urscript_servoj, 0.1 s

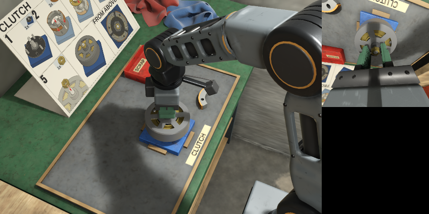R joints 22 15 115 0 49 132, 428 -153 116, 1 -1 -100, -43 90 -1, 28. Torso joints 470. Base. Camera 180 355 822, 29 -56 -78, -90 -44 -2
servoj([0.3918, 0.2685, 2.0130, -0.0054, 0.8510, 2.3093])
rq_move(179)
set_torso([0.470])
set_base([0.000, 0.000, 0.0000])

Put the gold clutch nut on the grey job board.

servoj([0.3913, 0.2690, 2.0124, -0.0053, 0.8518, 2.3151])
rq_move(255)
set_base([0.000, 0.000, 0.0002])
